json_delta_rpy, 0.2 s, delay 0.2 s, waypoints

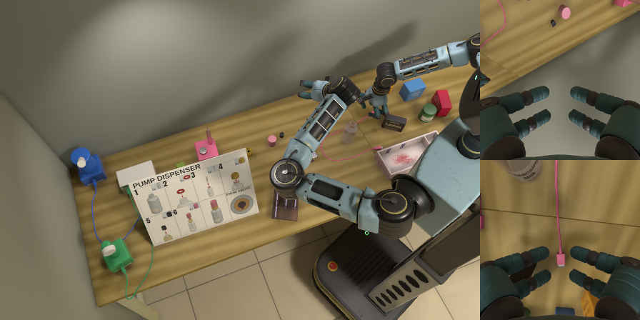R 431 -270 43, 0 5 -100, 97 -25 -1, 24, tips 19 -20 109, 19 20 109, -19 20 109, -19 -20 109. L 532 3 315, 60 -16 -78, 63 70 34, 24, tips 19 20 109, 19 -21 110, -19 -20 109, -19 20 109. Base. Camera 33 720 1472, 36 -29 -89, -66 -75 -3

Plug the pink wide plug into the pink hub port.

{"right": {"position": {"x": 1.2, "y": 2.7, "z": -29.3}, "rotation": {"roll": 0.4, "pitch": 1.3, "yaw": -4.0}, "thumb": {"thumb_x": 0.0, "thumb_y": 0.5, "thumb_z": 0.5}, "index": {"index_x": 0.0, "index_y": 0.2, "index_z": 0.1}, "middle": {"middle_x": 0.0, "middle_y": 0.9, "middle_z": -0.9}, "ring": {"ring_x": 0.0, "ring_y": -0.2, "ring_z": 0.1}}, "left": {"position": {"x": -0.4, "y": -0.2, "z": 0.4}, "rotation": {"roll": 0.1, "pitch": 0.3, "yaw": 0.1}, "thumb": {"thumb_x": 0.0, "thumb_y": 0.0, "thumb_z": 0.1}, "index": {"index_x": 0.0, "index_y": -0.3, "index_z": -0.1}, "middle": {"middle_x": 0.0, "middle_y": 1.4, "middle_z": -0.6}, "ring": {"ring_x": 0.0, "ring_y": 0.3, "ring_z": 0.1}}, "base": {"forward": 0.3, "left": 0.7, "turn_left": 0.0}}
